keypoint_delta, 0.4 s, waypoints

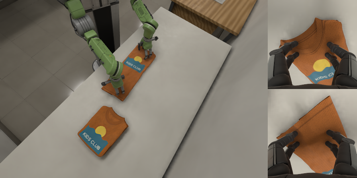R -53 802 326, 1 100 0, -43 0 90, 79, tips 18 -48 146, 18 47 147, -18 47 146, -18 -48 147. L 143 802 624, 0 100 0, 42 0 -91, 79, tips 18 48 146, 18 -48 146, -18 -48 146, -18 48 147. Base. Camera 1622, 7 93 36, 100 -8 0

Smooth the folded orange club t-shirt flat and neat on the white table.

R500482509497500493505500507t500500501i500501500m500501501r500500500 L498483490497499495504499508t500500501i500500500m500500501r500501500 B500500500
